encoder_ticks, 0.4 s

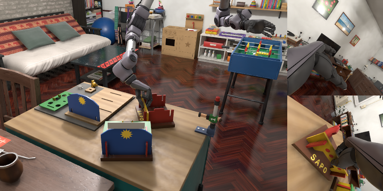R joints 10 32 55 84 -62 -136, 447 -450 853, 51 -5 -86, 8 100 -1, 1, tips 14 40 125, 21 56 125, 5 55 126, -12 42 56, -28 40 51. L joints -28 15 138 155 25 -69, 431 186 1213, 83 -52 -18, -55 -81 -21, 96, tips 15 12 123, 26 -105 124, 5 -106 125, -16 -106 122, -40 -102 103. Torso joints 664. Base. Camera 1418 -762 1443, -85 27 -46, 29 96 2
2162,2412,2671,3000,1341,496,1,14,40,125,21,56,125,5,55,126,-12,42,56,-28,40,51,1730,2214,3620,3806,2334,1258,96,15,12,123,26,-105,124,5,-106,125,-16,-106,122,-40,-102,103,664,0,0,2048

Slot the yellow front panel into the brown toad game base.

2169,2408,2654,2998,1342,485,5,15,37,125,21,58,125,5,57,126,-12,42,56,-27,40,51,1730,2214,3620,3806,2334,1258,96,15,12,123,26,-105,124,5,-106,125,-16,-106,122,-40,-102,103,664,0,0,2048
